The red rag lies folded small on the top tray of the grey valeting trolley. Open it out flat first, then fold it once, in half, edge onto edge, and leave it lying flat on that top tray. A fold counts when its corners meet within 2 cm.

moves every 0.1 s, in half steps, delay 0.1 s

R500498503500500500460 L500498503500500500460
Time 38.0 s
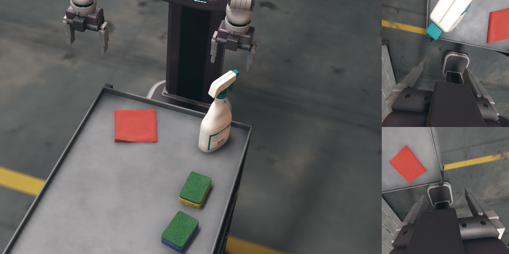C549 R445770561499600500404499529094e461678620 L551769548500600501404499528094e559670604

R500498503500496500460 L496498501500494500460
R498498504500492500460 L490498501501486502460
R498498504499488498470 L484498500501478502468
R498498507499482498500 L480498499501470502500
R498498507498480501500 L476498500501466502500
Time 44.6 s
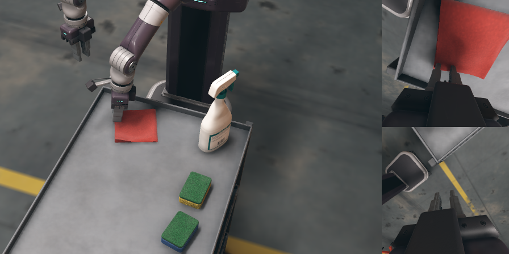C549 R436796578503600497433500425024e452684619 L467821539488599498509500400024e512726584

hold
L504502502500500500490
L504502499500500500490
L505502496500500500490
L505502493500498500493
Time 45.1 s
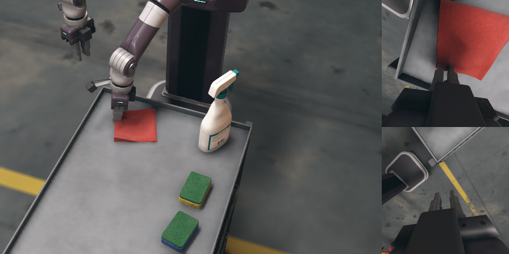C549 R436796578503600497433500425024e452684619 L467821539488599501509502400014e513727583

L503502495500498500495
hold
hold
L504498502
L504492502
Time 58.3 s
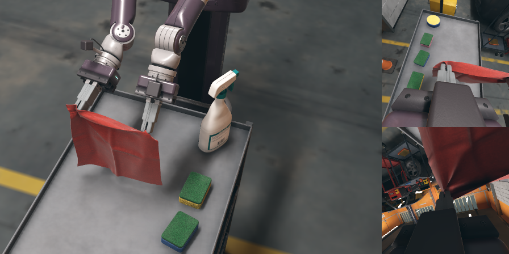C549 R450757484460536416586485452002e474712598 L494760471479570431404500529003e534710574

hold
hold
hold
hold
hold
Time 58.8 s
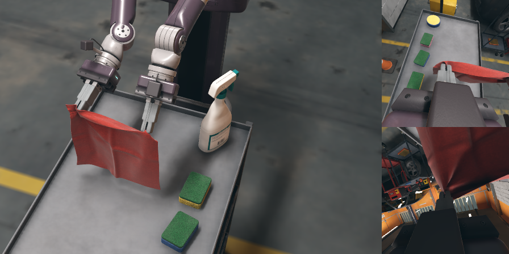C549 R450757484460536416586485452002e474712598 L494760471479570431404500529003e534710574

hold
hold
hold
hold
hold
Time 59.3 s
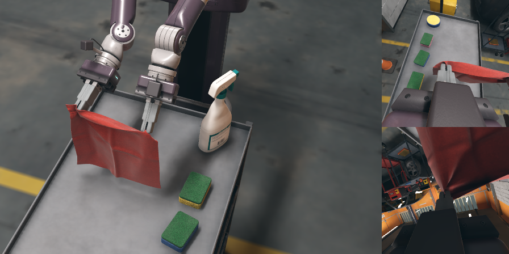C549 R450757484460536416586485452002e474712598 L494760471479570431404500529003e534710574

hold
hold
R500522503 L501520504502500499500
R498548504501500502500 L502546506506500498500
R500562516 L508562515510500496500
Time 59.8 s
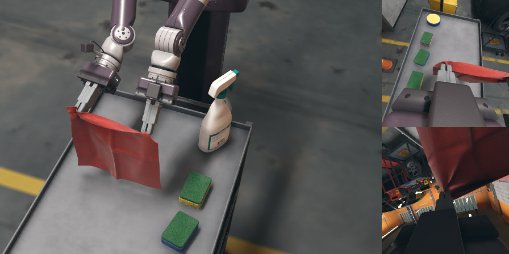C549 R450759484460536416586484452002e474713598 L494761472479570432404500529003e534711574

R505562530498500501500 L512564529517500495500
R512546550 L517546549526500493500
R517530565499500498500 L520532562532500491500
R519530574 L522534571533500489500
R519542574499500498500 L522546574533500489500
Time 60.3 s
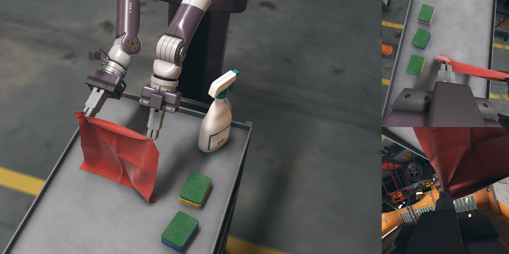C549 R453774495460536416587484452002e475718603 L498777482484585449404500529003e534712574

R518554572499498498500 L522556574533500489500
R518560572 L524564572530500489500
R518564569500500497500 L521568569529500491500
R515570566 L521572567527498492500
R514574562499500498500 L520574562525498492500
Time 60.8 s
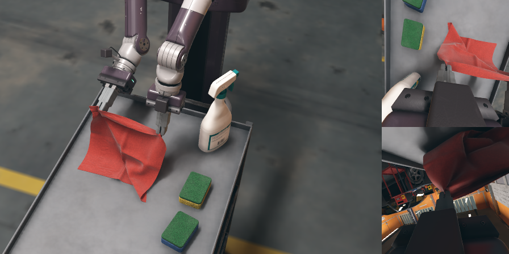C549 R459790514462536415587482454002e478721614 L503793501492597475404500529003e534711575

R515574559 L520574559522500492500
R512568556499500498500 L518568556517500493500
R511560552 L516558552513500497500
R510546542499500498500 L516544542509500498500
R506532532500500497512 L512530532
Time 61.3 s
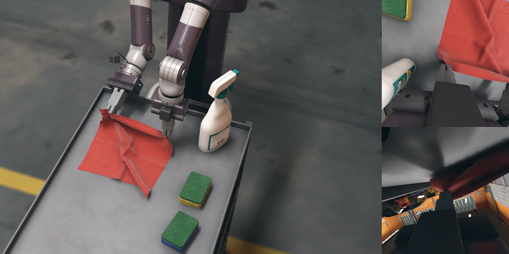C549 R463808528464536414587481455002e480730618 L507811516497600491404500529003e533716574

R502516517 L507518520
R499504508501500502511 L504506510
R501500507 L505506512
R501498510 L505506517
R503494513e503490495 L506508522e500500503
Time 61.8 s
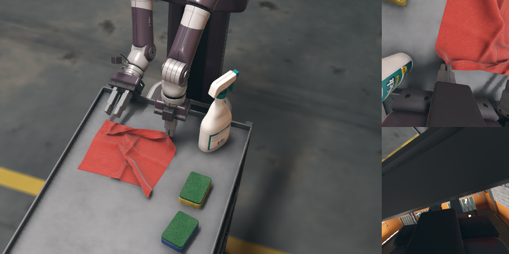C549 R464812532464536414587481456024e480732619 L509816520498600492404500529003e533716575

R505492514499502498500 L507510526
R502492511503506492500 L508514530
R499494508509512486500 L509514532
R498494507513518481500 L509514532
R498494510514522477500 L508516530
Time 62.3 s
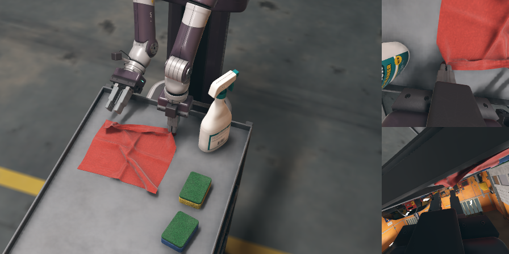C549 R464810535462542418583476449024e481728619 L511820527498600492404500529003e534713577

R498492510516524476500 L504512520
R499492511517524474500 L505508512502500499509
R499494511517524474500 L507504505
R499492511517524474500 L508500501500500500512
R499492511516522473500 L511498498
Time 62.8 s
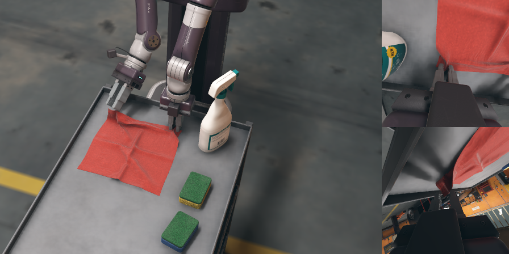C549 R464809537458563435562468429024e482718617 L513822531498600492404500529023e534713578

R499492511516522473500 L511498498
R499494511517524474500 L507498499
R501492513517524474500 L503494500
R501492513517524474500 L501478502
R502492511516524476500 L500462503
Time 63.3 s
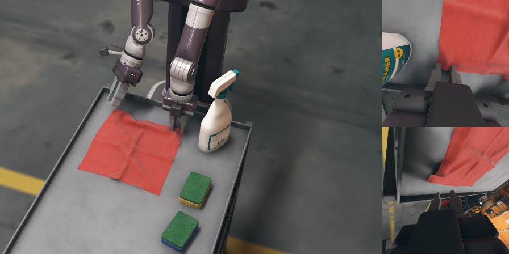C549 R464807539463580453539467414024e481708611 L515822530498600492404500529024e535713577

R503492513516524476500 L501458504
R502492514517524474500 L501458504
R503490513517524474500 L501450507
R505490512516522473500 L501446507
R505490512516522473500 L500454506
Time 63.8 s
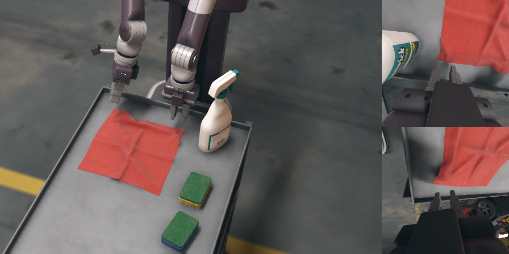C549 R464805542475593473512475404024e477700605 L515811531498600492404500529024e536704580

R505490512516524473500 L501468504
R506488510516524473500 L500482503
R506488510514526474500
R505492506508542482500
R501498504502560490500
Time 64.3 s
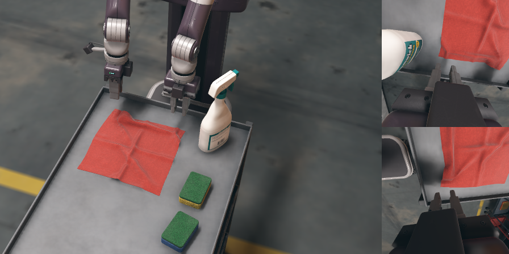C549 R466803545497600491481491402024e471699603 L515804531498600492404500529024e537699583

R500498503499576493500
R501498502498588494500
R501498502498592494500
R501498502498592491500
R498498501498592491500
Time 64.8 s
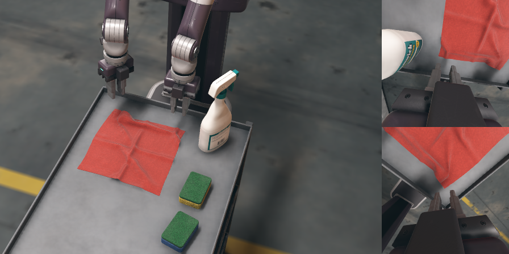C549 R466803545497600492417493444024e471700602 L515804531498600492404500529024e537699583

R498498501498590494500
R500498503498580494500
R501498502498568494500
R500498503499554496500
R500498503500540497500
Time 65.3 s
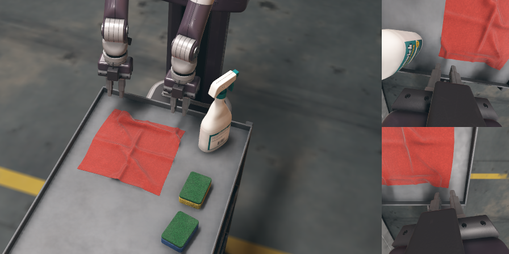C549 R466803545497600492401499515024e470700602 L515804531498600492404500529024e537699583

R500498503500522497500
hold
hold
R500528500500498500484 L499524493
R499558496 L498552486
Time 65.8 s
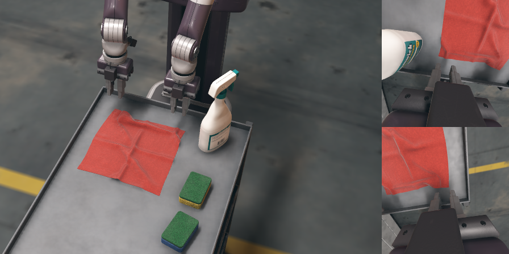C549 R466803545498600492404500529024e470700602 L515804531498600492404500529024e537699583

R498570491 L497566481
R498566491 L497564481
R499550498498500501500 L498548491498500501500
R500532503 L499532498
R500518503 L500518503
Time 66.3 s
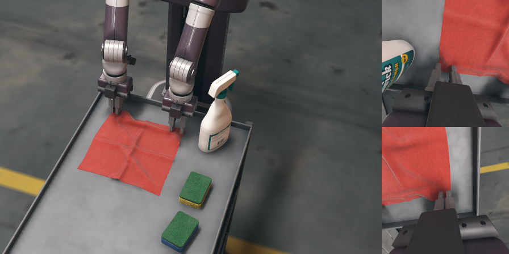C549 R465820543497600493404500529006e470712597 L514820527498600493404500529024e535712577

R500510503 L500510503
R498502501 L500504503
R495502504 L502502506
R489502509 L506502510
R482500516 L508502515
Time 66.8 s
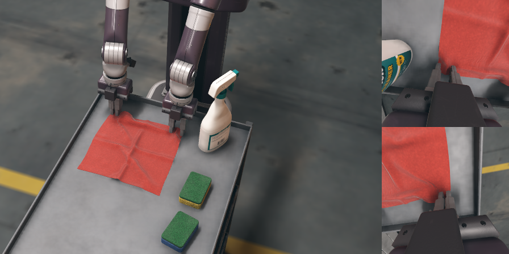C549 R465822543497600492404500529006e470714596 L515822527497600492404500529024e535714576

R479500516 L506502516
R482500513 L508502515
R489498509 L506500510
R497494505500500500518 L502494506
R500478503 L503478503
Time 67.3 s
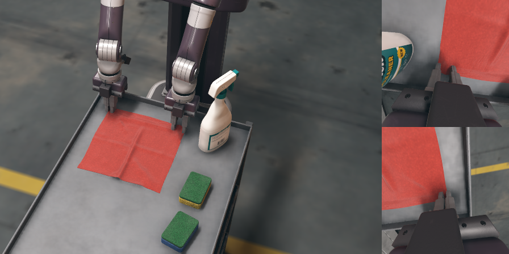C549 R461822546498600492404500529006e467713597 L516822530497600492404500529024e536712577

R501460502 L501460502
R509446498 L496446498
R516440491 L492440494
R522450492 L493450495
R522466494 L494466500500502500500
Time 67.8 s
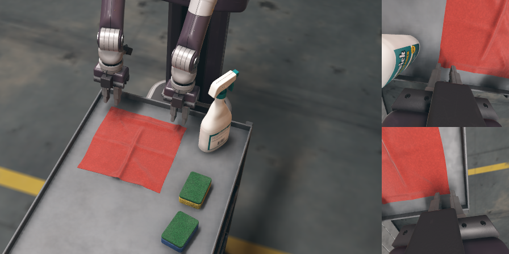C549 R463810545498600492404500529024e468705600 L515810529497600492404500529024e537705580

R513484499501502502500 L496482501
R504494502 L498494501
hold
hold
R501502502 L501500502
R502516499499500498500 L500516500
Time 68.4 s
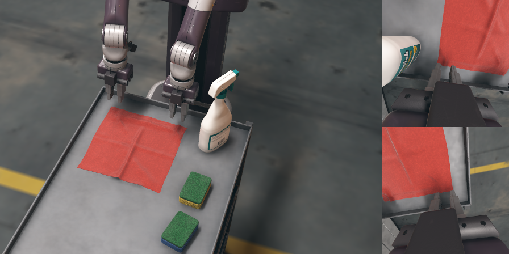C549 R465807544497600492404499529024e470703601 L514807529497600492405500530024e537703581

R502534496 L497536497
R503552495 L496554495502502499500
R505560493499502498500 L495560494
R503550497 L497546497
R500532500500500500500 L498524501498500501500
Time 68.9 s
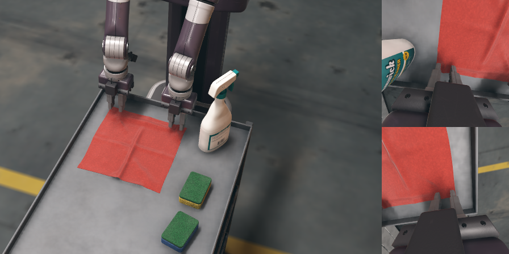C549 R466818543498600492405500530024e470712597 L514818528498600493405500531024e535712577

R500516503 L501510504
R500508503 L500504503
R501506504 L500504500
L500504500
R500504503 L501506502
